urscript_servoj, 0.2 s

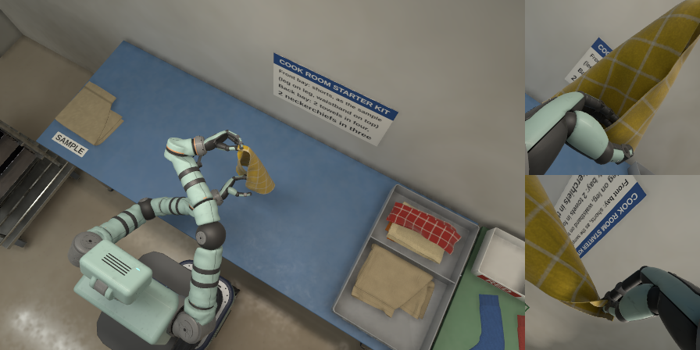R joints 130 19 -94 52 86 -135 44, 582 -96 610, 7 -100 4, 100 8 2, 0, tips 13 41 103, 20 45 106, 4 35 103. L joints 55 8 -38 101 8 -60 149, 544 -135 365, 36 -93 0, -93 -36 1, 36, tips 13 -15 105, 17 -63 106, 3 -64 106. Torso joints 287. Base. Camera 203 -425 1707, 28 19 -94, 51 -86 -2
servoj([2.2691, 0.3321, -1.6347, 0.9072, 1.5093, -2.3521, 0.7661]) # right
rq_move(255) # right
set_thumb([0.013, 0.041, 0.103]) # right
set_index([0.020, 0.045, 0.106]) # right
set_middle([0.004, 0.035, 0.103]) # right
servoj([0.9520, 0.1333, -0.6653, 1.7711, 0.1368, -1.0545, 2.5942]) # left
rq_move(142) # left
set_thumb([0.013, -0.015, 0.105]) # left
set_index([0.017, -0.063, 0.106]) # left
set_middle([0.003, -0.064, 0.106]) # left
set_torso([0.287])
set_base([0.000, 0.000, 0.0000])

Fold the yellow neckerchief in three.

servoj([2.2690, 0.3319, -1.6353, 0.9072, 1.5089, -2.3529, 0.7666]) # right
set_thumb([0.018, 0.070, 0.084]) # right
set_index([0.014, 0.017, 0.091]) # right
set_middle([0.005, 0.028, 0.098]) # right
rq_move(171) # left
set_thumb([0.013, -0.020, 0.105]) # left
set_index([0.017, -0.057, 0.106]) # left
set_middle([0.003, -0.058, 0.106]) # left
set_base([0.000, 0.000, 0.0002])
